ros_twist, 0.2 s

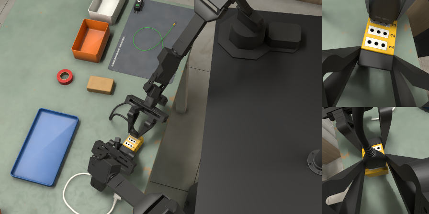R 401 -18 54, 33 72 -61, 91 -42 -1, 34. L 422 36 21, -28 -59 -76, -90 44 0, 45. Camera 190 592 1423, 9 -46 -88, -99 -14 -3

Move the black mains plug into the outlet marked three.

right_twist: {linear: {x: -0.002, y: -0.001, z: -0.007}, angular: {x: 0.01, y: -0.07, z: 0.05}}
right_gripper: {position: 0.030}
left_twist: {linear: {x: 0.000, y: 0.000, z: 0.000}, angular: {x: 0.00, y: 0.00, z: 0.00}}
left_gripper: {position: 0.040}
